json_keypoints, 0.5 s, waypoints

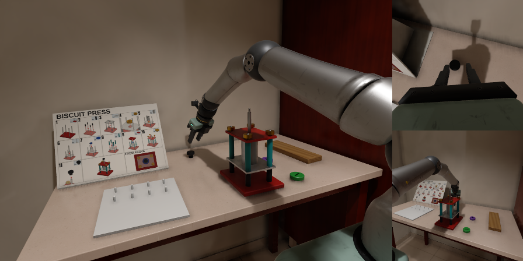R 849 69 91, 52 20 -83, 35 -94 0, 40. Base. Camera -114 386 387, 92 -31 -24, -34 -94 -6
{"arm": {"points": [787.0, 45.5, 190.8, 838.4, 97.2, 90.9, 859.6, 41.0, 90.8]}, "base": [0.0, 0.0, 0.000]}

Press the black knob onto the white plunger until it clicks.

{"arm": {"points": [798.8, 64.3, 158.1, 851.5, 115.9, 58.8, 872.6, 59.7, 58.9]}, "base": [0.0, 0.1, 0.000]}
